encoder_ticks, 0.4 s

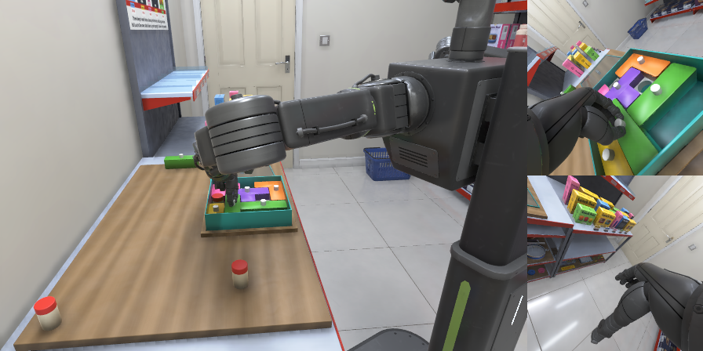R joints 122 92 -107 133 -105 74 -137, 418 -336 242, 0 0 -100, 100 0 0, 81, tips 13 -10 103, 18 89 104, 3 90 105, -11 90 102, -24 88 86. L joints 74 105 -97 120 102 -34 -29, 360 397 76, 0 -2 -100, -84 55 -1, 7, tips 13 -29 104, 20 -49 105, 5 -48 105, -8 -36 47, -18 -35 43. Torso joints 690. Base. Camera -367 704 490, 80 -45 -40, -49 -87 -2
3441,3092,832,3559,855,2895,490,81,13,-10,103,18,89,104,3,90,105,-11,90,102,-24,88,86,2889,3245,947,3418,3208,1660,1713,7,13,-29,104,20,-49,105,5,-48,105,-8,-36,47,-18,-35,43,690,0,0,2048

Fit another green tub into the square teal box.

3441,3091,832,3558,855,2895,490,81,13,-10,103,18,89,104,3,90,105,-11,90,102,-24,88,86,2884,3240,939,3414,3206,1671,1710,8,13,-27,104,20,-50,105,5,-49,105,-9,-36,46,-18,-35,43,690,0,0,2048
